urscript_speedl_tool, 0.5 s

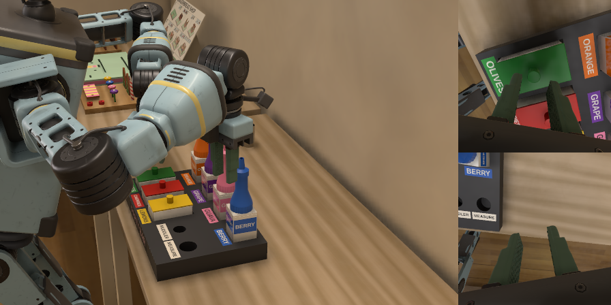R -11 537 1037, 1 100 0, 63 0 -78, 31. L -201 709 1459, 1 100 4, 98 0 -19, 31. Base. Camera 829, 0 43 90, 100 1 0

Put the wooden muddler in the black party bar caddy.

speedl(in_tool([0.000, 0.000, 0.000, 0.00, 0.00, 0.00]), a=5) # right
rq_move(184) # right
speedl(in_tool([0.000, 0.000, 0.000, 0.00, 0.00, 0.00]), a=5) # left
rq_move(183) # left
set_base([-0.001, -0.007, -0.050])
